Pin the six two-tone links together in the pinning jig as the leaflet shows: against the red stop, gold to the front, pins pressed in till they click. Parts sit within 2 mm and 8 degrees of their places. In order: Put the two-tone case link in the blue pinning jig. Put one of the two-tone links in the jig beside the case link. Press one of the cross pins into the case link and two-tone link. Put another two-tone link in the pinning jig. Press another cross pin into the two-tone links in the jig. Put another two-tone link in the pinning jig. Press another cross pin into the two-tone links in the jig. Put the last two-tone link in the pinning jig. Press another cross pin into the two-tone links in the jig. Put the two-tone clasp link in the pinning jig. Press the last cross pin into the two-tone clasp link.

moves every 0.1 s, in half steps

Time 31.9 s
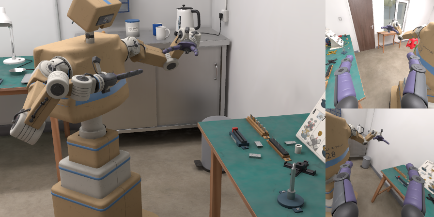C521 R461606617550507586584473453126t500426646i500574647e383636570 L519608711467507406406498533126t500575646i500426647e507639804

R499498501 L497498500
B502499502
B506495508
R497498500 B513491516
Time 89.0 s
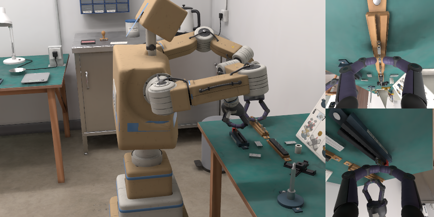C521 R573675648524589538415500553000t500493630i500506631e569600571 L600679674506591458599500514012t500514630i500486630e545596724

R496510498
R499508499
hold
R499500499t500508495
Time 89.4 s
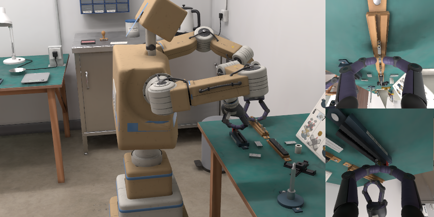C521 R573676648524589538415500553000t500493630i500506630e569601571 L600679674506591458599500514012t500514630i500486630e545596724

R499498499
hold
hold
Rt500507496i500489493 Lt500496500i500503500
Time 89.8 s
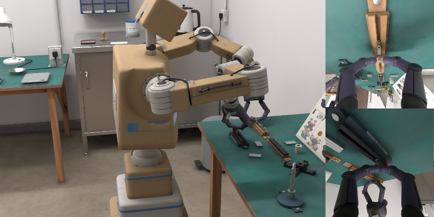C521 R573675648524589538415500553000t500493630i500506630e569601571 L600679674506591458599500514012t500514630i500486630e545596724

Rt500503498i500495497 Lt500495500i500505500
Rt500499500i500501500
R499498499t500492501i500509500 Lt500496500i500505500
Li500505500
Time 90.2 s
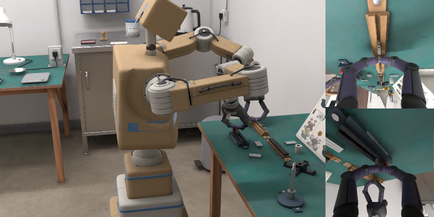C521 R573676648524589538415500553003t500490629i500509630e569601571 L600679674506591458599500514002t500509630i500490631e545596724

Rt500492501 Lt500499498i500505497
Lt500495495i500512492
Rt500496500 Lt500490492i500517487
R497496500t500497501
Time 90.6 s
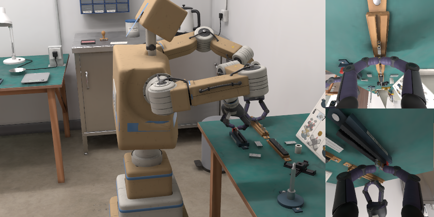C521 R573676648524589538415500553014t500484629i500514631e569601571 L600679674506591458599500514000t500509628i500492629e545596724

R497488500496500501500 L499494499t500489494i500517489
R497478500490500507500t500500501 L497490500
R497476500483500511500t500502500 L497484500
R496476501476500515500e482456548 L497480500i500518488
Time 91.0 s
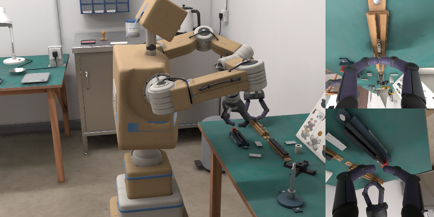C521 R573672648519594530415500553014t500484631i500515631e568597575 L600677674506591458599500514000t500508629i500492630e545595724

R490482510471500516500e473452567 L497478500
R487488515471500516500e467460576 L497478500
R488496514476500515500e469474569 L496480498
R493502507483500511500e476488550 L497480497
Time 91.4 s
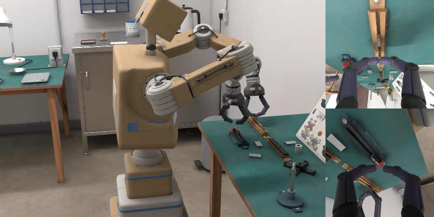C521 R571671650508599513415500553013t500485630i500515631e562588589 L600674674506591458599500514000t500508629i500492630e544592724

R496506501491500505500e488500528 L497484497
R497510497 L497490497
R497512497
R499514499
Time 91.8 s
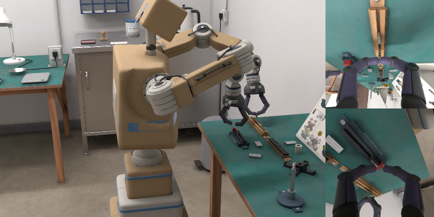C521 R571673650506599509415500553013t500485630i500515631e560589593 L600672674506591458599500514000t500508629i500492630e544591724

R499514499
R499516499
R496518498
R496520501
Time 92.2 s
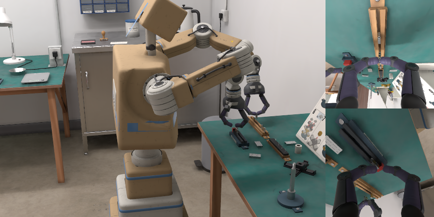C521 R571675650507599509415501553011t500486626i500515631e561590593 L600672674506591458599500514000t500508629i500492630e544591724

hold
R494512500t500498505
Rt500498505
hold
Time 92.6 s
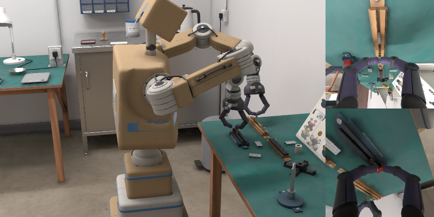C521 R571676650506599509415501553012t500486628i500515631e561591593 L600672674506591458599500514000t500508629i500492630e544591724

Rt500497505
Rt500497505
Rt500497505 L499496499
R496500498t500497505 L496492496
R496492498t500496505 L492488491
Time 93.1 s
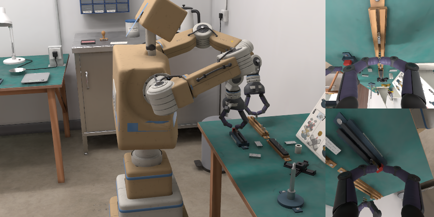C521 R571676650506599509415501553012t500486630i500515631e561591593 L600672673506591458599500514000t500508629i500492630e544591724

R502478496t500497505 L483488480
R507464490e495470489 L475490468
R526464475506500497500t500501498 L464492454
R546476459510500493500t500502496 L455494444
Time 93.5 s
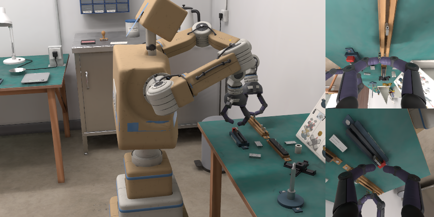C521 R572671649506599509415500553015t500483635i500515631e561586590 L597670669506591459599500514000t500508629i500492630e543590725

R565490443514500492500t500502496 L449498432
R575496437519500491500 L444498427
R578498434520500489500 L445498428
R578496434520500486500 L446496432
